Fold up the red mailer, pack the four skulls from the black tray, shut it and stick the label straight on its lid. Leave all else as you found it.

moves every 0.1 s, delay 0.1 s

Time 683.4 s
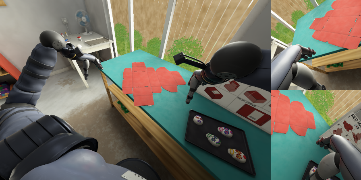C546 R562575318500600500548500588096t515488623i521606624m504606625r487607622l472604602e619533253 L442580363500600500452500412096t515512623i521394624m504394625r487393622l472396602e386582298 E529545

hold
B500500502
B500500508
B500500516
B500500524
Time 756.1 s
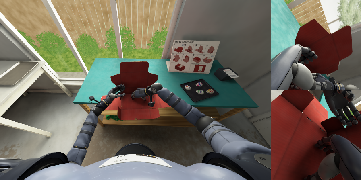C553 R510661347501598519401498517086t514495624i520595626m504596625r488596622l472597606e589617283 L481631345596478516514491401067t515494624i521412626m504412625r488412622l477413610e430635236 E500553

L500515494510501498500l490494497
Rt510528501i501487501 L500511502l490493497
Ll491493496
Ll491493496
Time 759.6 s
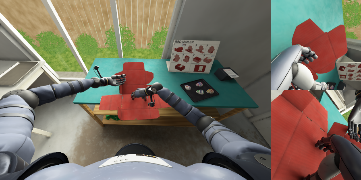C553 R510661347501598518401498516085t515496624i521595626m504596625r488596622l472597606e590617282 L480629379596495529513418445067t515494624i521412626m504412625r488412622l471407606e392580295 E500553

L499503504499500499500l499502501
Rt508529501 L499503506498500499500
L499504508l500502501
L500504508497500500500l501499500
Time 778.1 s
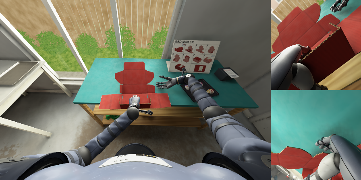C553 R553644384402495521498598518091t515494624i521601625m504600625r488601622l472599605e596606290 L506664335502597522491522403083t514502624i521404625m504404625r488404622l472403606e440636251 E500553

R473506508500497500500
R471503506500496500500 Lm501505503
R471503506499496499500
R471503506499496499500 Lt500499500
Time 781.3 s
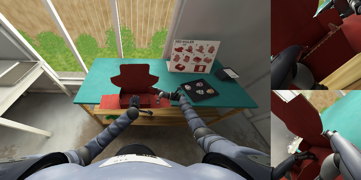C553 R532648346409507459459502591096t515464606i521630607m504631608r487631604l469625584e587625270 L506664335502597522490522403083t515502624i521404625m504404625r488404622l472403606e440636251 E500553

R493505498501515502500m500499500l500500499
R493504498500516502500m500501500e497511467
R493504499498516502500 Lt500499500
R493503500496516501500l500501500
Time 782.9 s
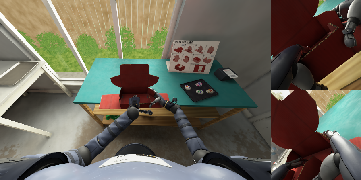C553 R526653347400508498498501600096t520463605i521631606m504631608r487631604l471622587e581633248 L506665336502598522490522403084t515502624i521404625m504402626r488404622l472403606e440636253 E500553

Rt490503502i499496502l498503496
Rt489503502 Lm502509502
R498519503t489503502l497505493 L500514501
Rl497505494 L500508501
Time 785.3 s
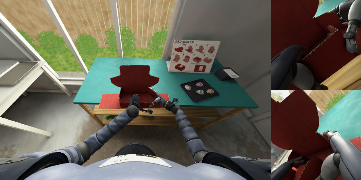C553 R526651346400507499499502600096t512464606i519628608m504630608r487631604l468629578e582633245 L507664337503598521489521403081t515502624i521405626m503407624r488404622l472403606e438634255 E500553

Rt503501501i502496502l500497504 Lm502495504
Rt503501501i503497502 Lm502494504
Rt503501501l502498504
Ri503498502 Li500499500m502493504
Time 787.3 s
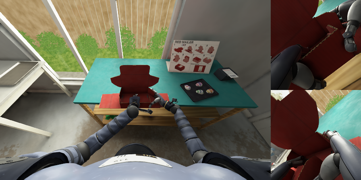C553 R526653347400509500500500600096t517463606i520630607m504630608r487631604l472621587e581634248 L507664338503598521489522403069t516489626i520406626m503404624r488404622l472403606e438635257 E500553

L499519503496500501500t499518498
Rt494502501l498498502 L499518501499500501500t500508499i501497500
Rl497498502 L499515500500501501500t501500500
Rt494503502l497498502 L500510500500501500500t500497500i500501500m501500502
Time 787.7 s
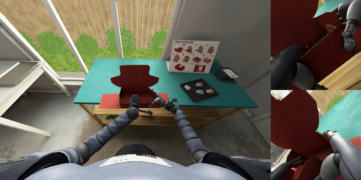C553 R526653347400509500500500600096t515463605i520630607m504630608r487631604l472620588e581634247 L506665337502597525489525404087t515506624i521403625m504404625r488404622l472403606e438635256 E500553

Ri500497502l497498503 L500498499500500500500t500497500
L500484499e497499500
L497467500e496498505
Rl496497503 L492458500500500499500m499500499e496498506
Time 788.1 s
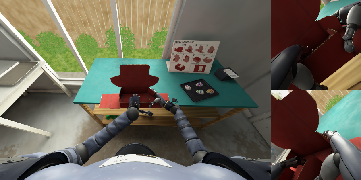C553 R526653346400509500500500600096t515463606i521630607m504630608r487631604l472620589e581634246 L506659335501597526488526404083t515502624i521405625m505404626r488404622l472403606e437635254 E500553

Rl496497502 L486460498501502499500e488498503
Rl496498502 L477468495504504498500t500499500i500501500m499501499r500501500l500501500e474496496
L461487489510508496500e441490474
Rl495500501 L448505483516513493500t500498500i500501500m501500500e413476452
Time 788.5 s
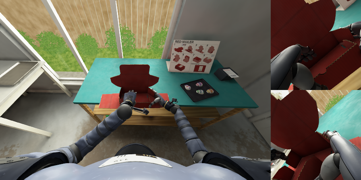C553 R526653346400509500500500600096t515464606i521630607m504630608r487631604l472619589e581633246 L497642332506595532484532407082t515502624i521405625m504405625r488404622l473405607e430634255 E500553

L443512479519515492500t500499500m500501500r500501500e409460440
Rl496499501 L444512480519515492500t500498500i500502500r500502500l499498499e425452440
L455511483515514494500t500499500m500502500e455460446
Rl496499501 L466511487512511495500i500501500r500501500e485477449
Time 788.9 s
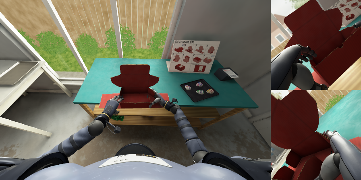C553 R526653347400510500500500600096t515464606i521630607m504630608r487631604l472620589e582633246 L474644323525581553471559424079t515500624i521407625m504406625r488406622l473408608e395618232 E500553

L471510490510509495500m500501500e515495442
L471513491509508496500e548512434
Ri500497502 L468520491509504497500e571521440
L467524492511499497500e573520459
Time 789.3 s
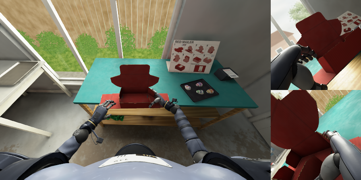C553 R526653347400510500500500600096t515464606i521630607m504630608r487631604l472620589e581633246 L461648317538569562466572440078t515499624i521407625m504407625r488406622l473409608e400615207 E500553

Rt496503502i500497502l496500500 L469528495512494496500e567518478
Ri500497501 L472537500513484495500e569519494
L475545504513476495500e568520508
L478548506513473495500e557519521
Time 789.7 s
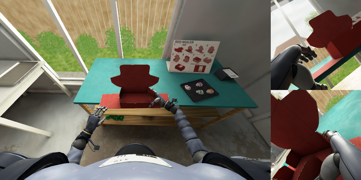C553 R526653347400510500500500600096t515464606i521630607m504630608r487631604l472620588e581633246 L446660314530552580480585451078t515499624i521407625m504407625r488406622l473409608e431623195 E500553

L482542507511477496500e538516526
L491524506505487498500e517509517
Ri500498502 Le504503505
hold
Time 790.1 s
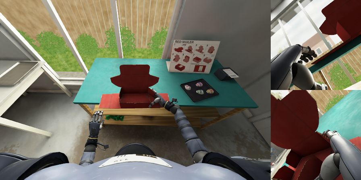C553 R526653346400510500500500600096t515464606i521629606m504630608r487631604l472620588e581633246 L439673315509540591497592461077t515499624i521407625m504407625r488406622l473409608e448629203 E500553

Rt496502501
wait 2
Rl495499501 L501502505
Rt497502501
hold
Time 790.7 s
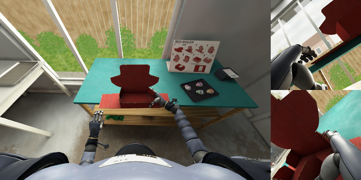C553 R526653347400510500500500600096t515464606i521630607m504630608r487631604l472620589e581633246 L439673315509540591497592460077t515499624i521407625m504407625r488406622l473409608e448629203 E500553

Ri500497502
hold
L500504504
Rt497503502 L501516506e494504510
L501530509e490508520
L500525516
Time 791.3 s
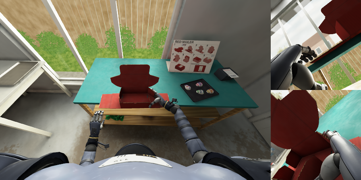C553 R526653347400510500500500600096t515463606i521630607m504630608r487631604l472619589e581633246 L439675316509540591497592460077t515499624i521407625m504407625r488406622l473409608e447630205 E500553

L500511522
L500501522499501500500
R500518502l495499501 L499496519500502500500
Rt498503502 L497489514501505500500
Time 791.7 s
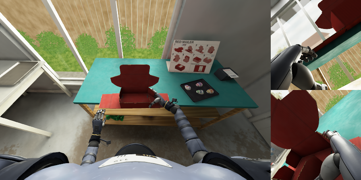C553 R526653346400510500500500600096t515464606i521630607m504630608r487631604l472619589e581633246 L439681323509540591497592460077t515499624i521407625m504407625r488406622l473409608e444633214 E500553

Ri500497503 L496483509501508500500e473497495
L497480506501510500500e463494493
L498478506501512500500t500501500i500499500m500499500r500499500e463492496
L500475508501515500500e461491501
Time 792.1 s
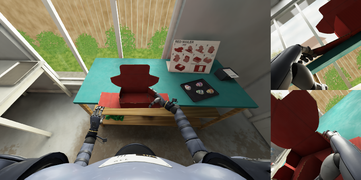C553 R526653346400510500500500600096t515463606i521631607m504630608r487631604l472619589e581633246 L438673326519538591492593463077t515499624i521407625m504408625r488406622l473409608e434632213 E500553

Rt497503502l495499502 L502473511500519500500m500497500l499495498e456490508
L503473512499521500500t500501500i500499500r500499500
Ri500495503 L505473512499521500500m500496500
L511475513499519501500t500502500i500497500r500499500
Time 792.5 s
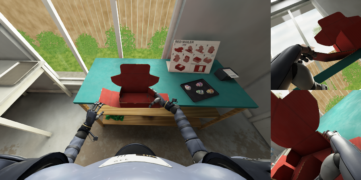C553 R526653347400510501500499600096t515463606i521632606m504631608r487631604l472620589e581634246 L440661328543537582483593467079t515500624i521407625m504406625r488406622l473407608e415627216 E500553

Ri500493504 L517478513498517501500i500495500m500499500r500499500l500497499
L520480512498516502500t500502500i500494500r500498500l500496498
L521481512498515502500i500494500m500499500r500498500
Ri500495503l495498502 L522482513498515503500t500502500i500495499r500498500
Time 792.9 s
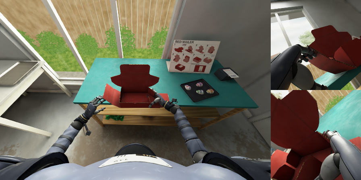C553 R526653347400510501501499600096t515463606i521630607m504631608r487631604l472620589e581634246 L447650331563539567473592472083t515502624i521405626m504404625r488404622l472405607e401622225 E500553

L522484513499515504500t500502500i500495499m500498500r500497500l499496498
Ri500495503 L522490514504514507500
L521498514510513510500t500502501i500496500m500498500r500498500l499495498
L520502514514512511500r500499500
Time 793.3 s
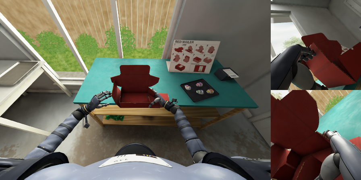C553 R526653347400510501501499600096t515464606i521629607m504630608r487631604l472620589e581634246 L457643335574543552461590481089t515505624i521399625m504402625r487401622l473404607e395619237 E500553

Ri500496503l495499501 L520504515515512512500t500502500i501499500m500498500r500498500l500496498
L521504515515512513500i501501500l500498499
L521504515515512513500m500498500r500498500l500498499
L520504514515511513500t500501500
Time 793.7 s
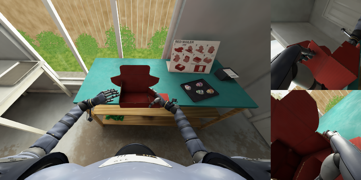C553 R526653347400510501501499600096t515464606i521629607m504630608r487631604l472620589e581634246 L466643340575545548444582510093t515507625i521398625m504400625r487399622l472401605e397619251 E500553

Rt498503502i500496503 L521505515515511513500t500502500i501497499m500498500r500498500l500498499
L522505515515511513500
Rl495499502 L521504514514510512500t500498500i501496499m500502500r500502500l500501501
L520503511509506510500t500496501i500498499m500501500
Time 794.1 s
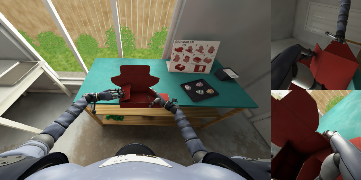C553 R526653347400510501501499600096t515464606i521629607m504630608r487631604l472620589e581634246 L474644344575547547434564540095t515508624i521400626m504398625r487397622l472398604e400617263 E500553

Ri500497502l495498502 L518503508503501506500t500484503i500506501m500504500
L511502506500499503500t501470502i500515503m500508500
Rt499503502l495498502 L505502504t501469501i500515503m500508500r500504500l500503502
Lt501480502i500507502m500503500
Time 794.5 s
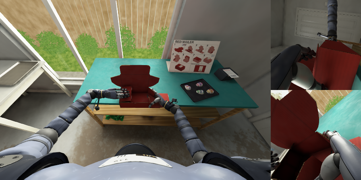C553 R526653347400510501501499600096t515464606i521629607m504630608r487631604l472619589e581634246 L480645347571551548430553548088t514505625i520402626m504402625r487400622l472400605e402617268 E500553

Lt501492501i500498500m500497500
Lt502499500i501494499m500495500
hold
Lt501496501i501496499
